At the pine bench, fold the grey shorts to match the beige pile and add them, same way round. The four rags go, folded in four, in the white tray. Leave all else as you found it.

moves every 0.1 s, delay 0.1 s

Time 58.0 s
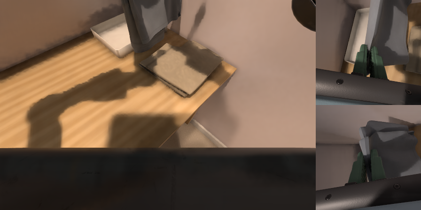C562 R508536401498562578556566449011e554515296 L476536365499562578555566449007e407516293 E500562

hold
hold
hold
hold
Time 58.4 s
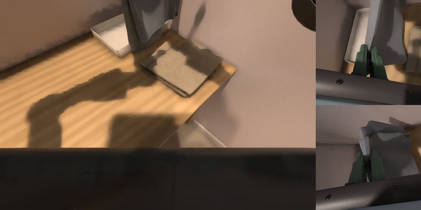C562 R508536401498562578556566449011e554515296 L476536365499562578555566449007e407516293 E500562

hold
hold
hold
hold
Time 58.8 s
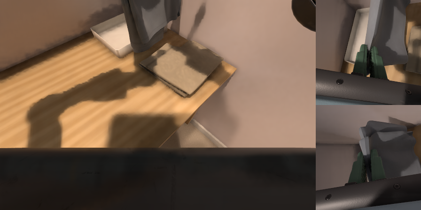C562 R508536401498562578556566449011e554515296 L476536365499562578555566449007e407516293 E500562

hold
hold
hold
hold
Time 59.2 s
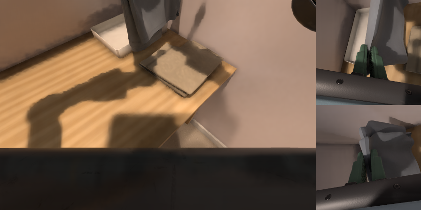C562 R508536401498562578556566449011e554515296 L476536365499562578555566449007e407516293 E500562

hold
hold
hold
hold
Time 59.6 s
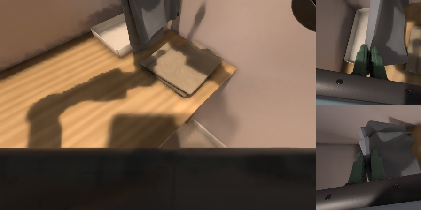C562 R508536401498562578556566449011e554515296 L476536365499562578555566449007e407516293 E500562

hold
hold
hold
hold
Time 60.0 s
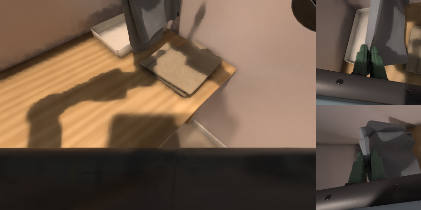C562 R508536401498562578556566449011e554515296 L476536365499562578555566449007e407516293 E500562

hold
hold
hold
hold
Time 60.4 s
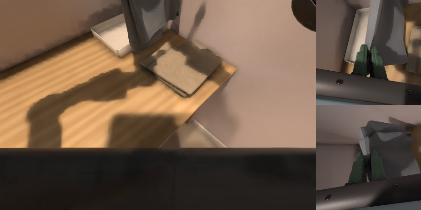C562 R508536401498562578556566449011e554515296 L476536365499562578555566449007e407516293 E500562

hold
hold
hold
hold
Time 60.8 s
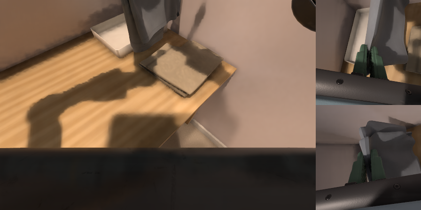C562 R508536401498562578556566449011e554515296 L476536365499562578555566449007e407516293 E500562

R507506495 L505507494
R513514490 L511515489
R516518488 L514518486
R516519487e530500498 L514517486
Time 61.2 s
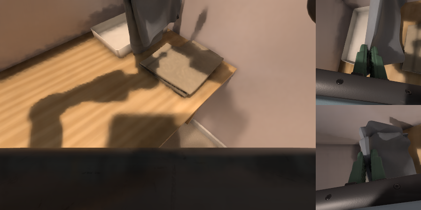C562 R512541397498562578555566449011e563516296 L480541362499562579555566449007e409518294 E500562

R515519487e527499497 L513518486
R515518487 L513519486
R515518488 L513518487
R516518488 L513518487
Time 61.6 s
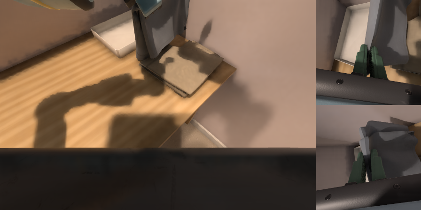C562 R517548392498562578556566449011e572516295 L485548357499562579556566449007e411520295 E500562

R516519488 L513518487
R515519488 L513518486e510503503
R515518488 L513518486
R516518488 L513518486
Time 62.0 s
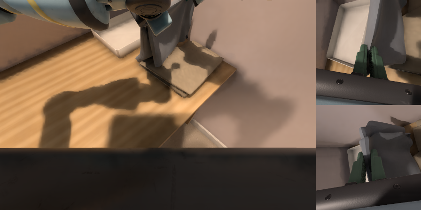C562 R523556387498562578555566449011e582519294 L491555352499562579556566449007e415523297 E500562

R516518488e520503493 L513518486
R516519488 L513518487
R516518488501501499500 L513518486
R516519488 L513518486
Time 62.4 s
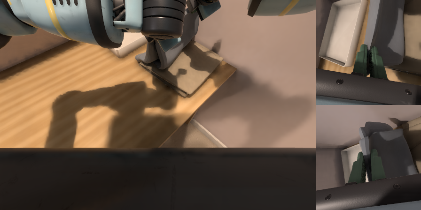C562 R529565381498562578556566449011e592522291 L498564346499562579556566449007e422527299 E500562

R516519488 L513518486
R516519488499501499500 L513519487499500500500
R516519488e514506494 L513520486
R516519488e515506493 L513519486
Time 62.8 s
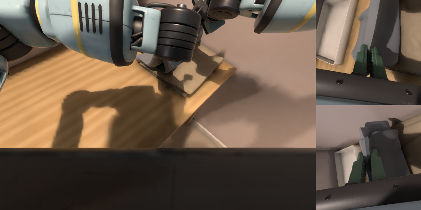C562 R535572376499562578556565449011e597524289 L503571341499562578556565449007e426530300 E500562

R516520488499500499500e514506493 L513519486499499500500
R516520489 L513519486
R516519489499501499500 L513518486499500499500e514509501
R516518488 L513518486e515507500
